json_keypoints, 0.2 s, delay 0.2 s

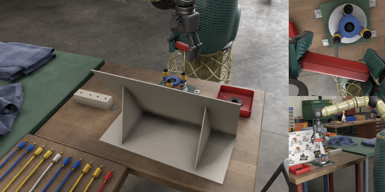R 725 81 196, 0 1 -100, -48 -88 -1, 82. Camera 1534 289 658, -71 -34 -62, -38 92 -7
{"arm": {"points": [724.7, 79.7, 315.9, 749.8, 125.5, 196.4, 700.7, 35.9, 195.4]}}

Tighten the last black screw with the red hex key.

{"arm": {"points": [724.7, 79.6, 316.7, 749.6, 118.9, 196.8, 700.5, 40.5, 196.6]}}
